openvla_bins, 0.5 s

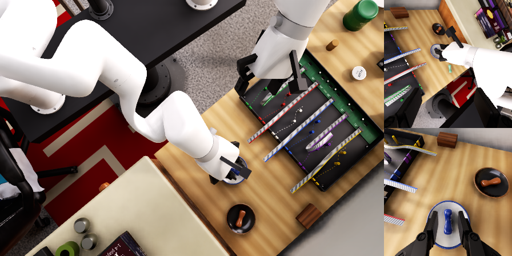R 118 117 868, 55 43 71, -53 84 -10, 36. L 151 -92 697, -29 69 67, -89 7 -46, 89. Camera 928, 0 -12 -99

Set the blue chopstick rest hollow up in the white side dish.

122 117 70 128 127 128 254 128 128 128 128 128 128 255
